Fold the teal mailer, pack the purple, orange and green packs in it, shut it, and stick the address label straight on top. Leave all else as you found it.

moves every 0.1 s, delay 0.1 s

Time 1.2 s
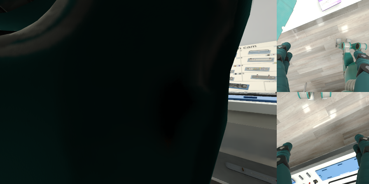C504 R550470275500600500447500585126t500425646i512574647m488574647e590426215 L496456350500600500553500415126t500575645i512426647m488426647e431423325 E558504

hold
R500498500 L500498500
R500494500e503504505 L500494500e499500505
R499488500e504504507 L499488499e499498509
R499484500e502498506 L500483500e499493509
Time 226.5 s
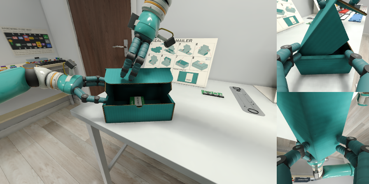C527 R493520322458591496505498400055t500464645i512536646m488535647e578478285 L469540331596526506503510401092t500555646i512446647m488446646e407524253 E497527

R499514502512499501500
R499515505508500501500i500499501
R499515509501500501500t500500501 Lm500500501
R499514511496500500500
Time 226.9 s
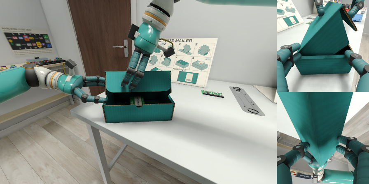C527 R492526323457590509506513401056t500464645i512537647m488535647e582481284 L469540331596526506503510401092t500555646i512446647m488446646e407524253 E497527

R500515509496500499500
R500516505i500497500e498504501 Lt500501499m500501500
R500517499503501500500i500496500e505505498
R500517496506501501500i500494500
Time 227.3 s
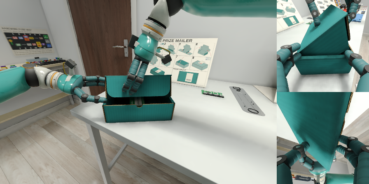C527 R492531326457590506506509401058t500463646i512540647m488536647e580483284 L469540331596526506503510401092t500555645i512446647m488445647e407524253 E497527

R501516494506500501500t500502499i500497499
R501515494505500500500t500506499i500495499m500496499 Lm500501500
R501510496t500507499m500495499
R501505499500500500500 Lt500502501
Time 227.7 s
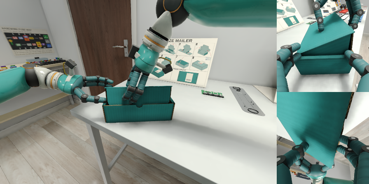C527 R492536323456589515505519402059t500462645i512540647m488536647e584486282 L469540331596526506503510401092t500555645i512446647m488446647e407524253 E497527

Rt500508499
Lm500501500
R500503500
R501503497494500499500
R501503494490500499500
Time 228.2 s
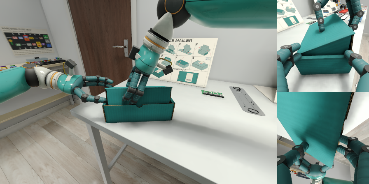C527 R492536323456588515506520402059t500462645i512540647m488536647e585486282 L469540331596526506503510401092t500555646i512446647m488446647e407524253 E497527

R501503491486500498500
R501504489483500498500i500497500m500497500 Lt500501500
R501504490481500498500t500501500i500500501m500503500
R501505492480500499500t500499500i500501500
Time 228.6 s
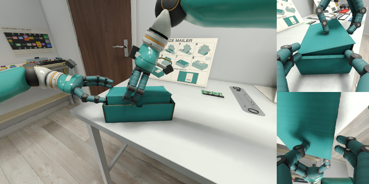C527 R493537319457590500506503400052t500465645i512535646m488532646e582486283 L469540331596526506503510401092t500555646i512446647m488446646e407524253 E497527

R500507494482500499500t500499501i500501500
R500510495487500499500
R500500501501500500500 L500500501500500500500
Rt500503500 Lt500499500
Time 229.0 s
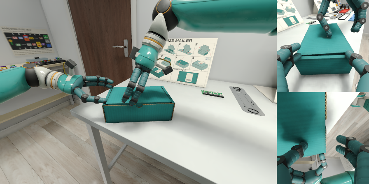C527 R493538316458589480505481402058t500461646i512536647m488535646e577488284 L469540331596526506503510401094t500557646i512446647m488446646e407524253 E497527

hold
hold
Lm500500501
R500502499 L500502500t500499500
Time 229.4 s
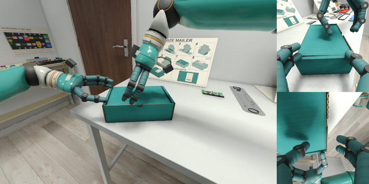C527 R493536318457589485505486401055t500464646i512536647m488535646e578487283 L469539331596526506503510401093t500556646i512446647m488447647e407524253 E497527

R500506497495500500500 L500505499
R500511495490500499500 L500507498500500501500m500500499
R500509496492500499500 L499507499m500500499
R500504498496500500500
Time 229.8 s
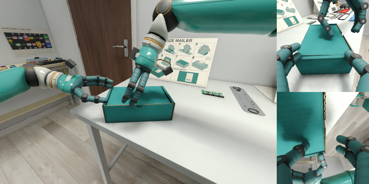C527 R493538316458588479505479402055t500464646i512536647m488535646e576488284 L469540331596526506503511401092t500555646i512446647m488446647e407524253 E497527

Rt500499500
hold
R501503499t500503500i500497500m500497501 Lt500497500i500503500m500504500
R502497499t500512500i500488500m500489501 L496501499t500495500i500505500m500506500
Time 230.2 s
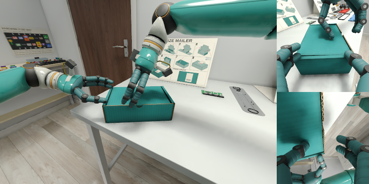C527 R493538316457587476505476403056t500463645i512536647m488535646e576489284 L469540331596526506503510401092t500555646i512446647m488445646e407524253 E497527

R503488499i500488500m500488500 L493493497
R506474499501504500500t500512500i500488500m500488500 L487479495503501502500i500505500m500506501
R511467498502509499500t500504499i500497499m500497499 L484467493506504503500i500505500m500506501
R520472499503518499500t500502500i500498500m500498500e532482492 L487472489510511506500t500499500i500505500m500506500
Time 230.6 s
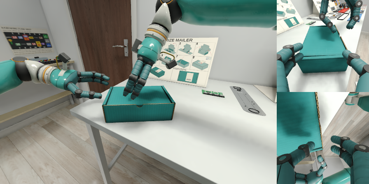C527 R495530315457588479501477403030t500476645i512523647m488523647e579486283 L465533329596528505502513401082t500550646i512452647m488451647e404523251 E497527

R526481500504527499500t500503499i500497499m500497499e541484487 L491482487515516508500t500498500i500505500
R529486501505531499500t500510497i500492498m500492498e543486484 L494486488517518510500t500497500i500505500m500505500
R528488501505532499500t500501500i500499500m500499500e538487483 L495488487518519510500t500496500i500505500m500505500
R528486501505533499500t500505499i500496499m500496499e532485483 L494487487518520510500t500496500i500505500m500505500
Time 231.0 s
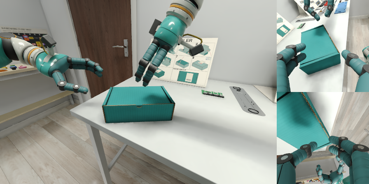C527 R506522316455589503462485409020t500482644i512519645m488518645e594479279 L461525323591541491476533409074t500548646i512457647m488457647e400516255 E497527

R527486501506533499500t500499501i500501501m500501501e527484484 L494488486518519511500t500496500i500505500m500505500
R527487501505533499500t500505499i500496499m500496499 L495488486518519511500t500496500i500505500m500505500
R527487502505533499500t500497501i500502501m500502501 L495489486518519510500t500495500i500505500m500505500
R527486502506533499500 L494487487518519510500t500495500i500505500m500505500e490481505
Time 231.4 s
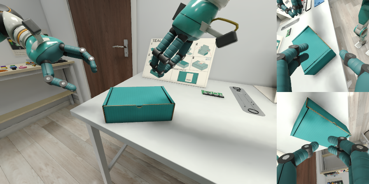C527 R518516317466588532423493437017t500483644i512517645m488517645e606473272 L458520317579559481446550432063t500543646i512463647m488463647e397509258 E497527

R527487502505533499500 L495488486517519510500t500495500i500505500m500505500e486477504
R527488502505534499500t500498501 L495487486517519510500t500495500i500505500m500505500e485475502
R526488502506533500500 L495488486518519510500t500495500i500505500m500505500e485475500
R527490503506531505500 L495487486518519510500t500495500i500505500m500505500e485473499
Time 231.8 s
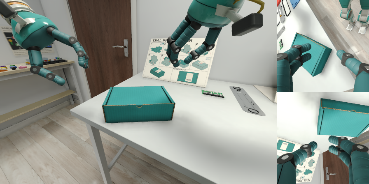C527 R531510318489585552402498481023t500479645i512520646m488519646e609468270 L456515311562575479423554465052t500537646i512469647m488468647e392500259 E497527

R527493503505529510500 L495488485518519510500t500495500i500505500m500505500e485474498
R526496503505525516500 L496488485518519510500t500495500i500505500m500505500e488479497
R524500503506520520500 L496488486517518510500t500495500i500505500m500505500e490480496
R523501502508517522500 L496490489513514508500t500495500i500505500m500505500e490479496
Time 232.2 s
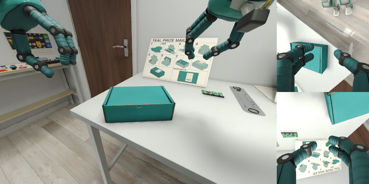C527 R542507319497579562404480520024t500479645i512520646m488520646e614468266 L453510304544589487411545504040t500531646i512474647m488474647e386489258 E497527

R522503502508515523500 L497494492508509505500t500495500i500505500m500505500e492485496
R521505502508514524500 L499498496504505503500t500495500i500505500m500505500
R520503502508513525500 Lt500495500i500505500m500505500
R520504502508513525500 Lt500495500i500505500m500505500
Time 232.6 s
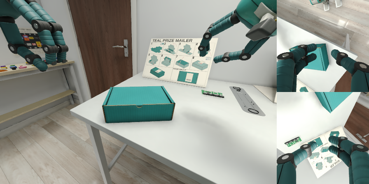C527 R552508320486567573424446535024t500479645i512520646m488520646e626470251 L452508302536593493409537520028t500525646i512480647m488480647e383483257 E497527

R521504502508514524500 Lt500495500i500505500m500505500
R520504502508514524500 Lt500495500i500505500m500505500
R520504502508514524500 Lt500495500i500506500m500505500
R520504502508514524500e510507475 Lt500495500i500506500m500505500
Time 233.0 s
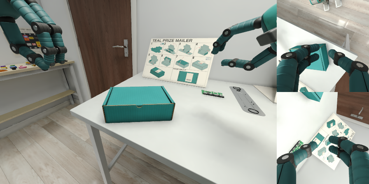C527 R561509322481549585461417539024t500479645i512520646m488520646e635473233 L452508302536593492409537519015t500518646i512487647m488486647e383483257 E497527

R520504502508513524500e506512478 Lt500495500i500506500m500505500
R516503502506511519500 Lt500495500i500506500m500505500
R511503501504508513500 Lt500495500i500506500m500505500
R505502501502504507500 Lt500495500m500505500
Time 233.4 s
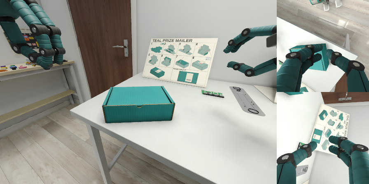C527 R567510322483536592490407535024t500479645i512520646m488520646e637477226 L452508302536593492409537519004t500513646i512493647m488491647e383483257 E497527

Lt500495500
Lt500495500
R500500500 Lt500498499i500502499m500503499
Lt500492496i500506497m500507497
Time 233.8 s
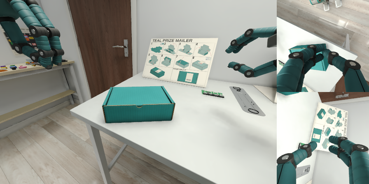C527 R568510323483534592494406534024t500479645i512520646m488520646e637479225 L452508302536593492409537519000t500507646i512496647m488496647e383483257 E497527

Lt500488494i500510495m500511495
Lt500487494i500510495m500510495
Lt500495498i500504498m500504498
L500500499t500501500i500501500m500501500
Li500501500m500501500
Lt500499500i500501500m500501500
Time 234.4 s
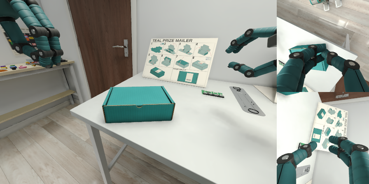C527 R568510323483534592494406534024t500479645i512520646m488520646e637479225 L452508302536593492409537519000t500506644i512498646m488498646e383483257 E497527

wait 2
Lt500499499i500501499m500501499 B499498499
B498496498
L501500500 B497494497
Lt500498499 B497492496
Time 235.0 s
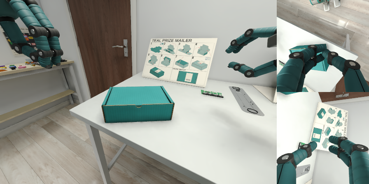C527 R568510323483534592494406534024t500479645i512520646m488520646e638479225 L452508302536593492409537519000t500506645i512497646m488498646e383483257 E497527

B496490494
B495488493
Lt500498500 B494486492
B493484491
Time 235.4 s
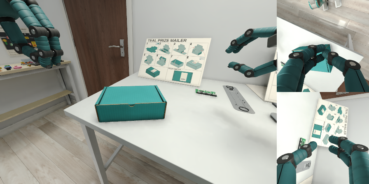C527 R568510323483534592494406534024t500479645i512520646m488520646e638479225 L452508302536593492409537519000t500506644i512497646m488497646e383483257 E497527

B492482490
B491480489
B490479488
B489477487
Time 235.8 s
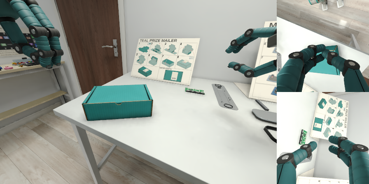C527 R568510323483534592494406534024t500479645i512520646m488520646e638479225 L452508302536593492409537519000t500506645i512497646m488497646e383483257 E497527

B489475487
B488474486
B487472485
B486471483
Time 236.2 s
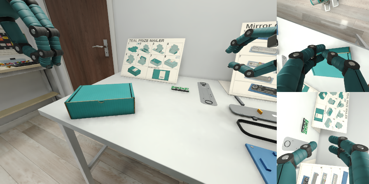C527 R568510323483534592494406534024t500479645i512520646m488520646e637479225 L452508302536593492409537519000t500506645i512497646m488497646e383483257 E497527

B486469483
B486468482
B485467481
B484466481
